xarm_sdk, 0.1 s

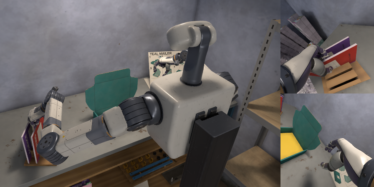R 612 -316 1156, 23 13 -96, 84 48 27, 47, tips 15 16 125, 24 77 125, 7 78 126, -10 40 66, -21 39 59. L 616 444 1019, 15 -8 -99, -47 -88 0, 25, tips 15 -24 124, 24 -65 126, 6 -64 125, -10 -40 66, -22 -39 60. Base. Camera -527 625 1923, 69 -49 -54, -53 -84 8
right.set_servo_cartesian([611.9, -315.9, 1155.7, 164.5, 0.1, 119.6])
right.set_gripper_position(418)
right.move_thumb(15.3, 15.6, 124.7)
right.move_index(23.7, 77.5, 125.3)
right.move_middle(6.5, 78.2, 125.7)
right.move_ring(-9.9, 40.1, 66.2)
right.move_little(-21.1, 38.6, 59.5)
left.set_servo_cartesian([615.6, 444.1, 1018.9, -179.9, -9.9, -27.8])
left.set_gripper_position(220)
left.move_thumb(15.2, -24.4, 124.1)
left.move_index(23.8, -64.7, 125.6)
left.move_middle(6.0, -63.7, 124.7)
left.move_ring(-9.9, -40.1, 66.1)
left.move_little(-21.5, -38.9, 59.5)
base.move(0.0, 0.0, 0.0)

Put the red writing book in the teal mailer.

right.set_servo_cartesian([612.9, -314.7, 1155.4, 164.5, 0.2, 119.6])
right.set_gripper_position(422)
right.move_thumb(15.3, 15.7, 124.7)
right.move_index(23.8, 77.7, 125.4)
right.move_middle(6.6, 78.1, 125.7)
right.move_little(-20.8, 38.6, 59.6)
left.set_servo_cartesian([617.2, 448.8, 1014.9, -180.2, -9.9, -27.7])
left.set_gripper_position(152)
left.move_thumb(15.2, -28.4, 124.1)
left.move_index(23.8, -58.7, 125.6)
left.move_middle(6.0, -59.7, 125.7)
left.move_ring(-9.9, -40.2, 66.0)
left.move_little(-21.3, -38.9, 59.6)
base.move(0.2, 0.0, 0.0)
